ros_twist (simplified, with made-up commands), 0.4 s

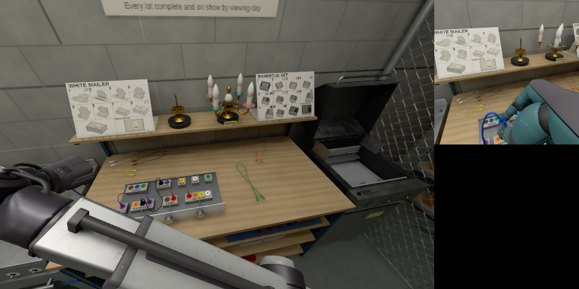R 408 486 483, 37 50 -78, 80 -60 -1, 0, tips 13 41 122, 16 62 122, 7 33 72, -7 29 64, -17 30 57. Base. Camera 37 153 825, 77 -18 -61, -23 -97 0

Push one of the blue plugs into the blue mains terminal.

twist: {linear: {x: -0.020, y: 0.017, z: -0.098}, angular: {x: -0.11, y: 0.04, z: -0.02}}
gripper: {position: 0.000}
thumb: {thumb_x: 0.001, thumb_y: -0.006, thumb_z: 0.002}
index: {index_x: 0.000, index_y: 0.011, index_z: 0.001}
middle: {middle_x: 0.000, middle_y: 0.002, middle_z: 0.006}
ring: {ring_x: -0.002, ring_y: 0.002, ring_z: 0.004}
little: {little_x: 0.001, little_y: 0.002, little_z: 0.005}
cmd_vel: {linear: {x: 0.000, y: 0.000}, angular: {z: 0.000}}
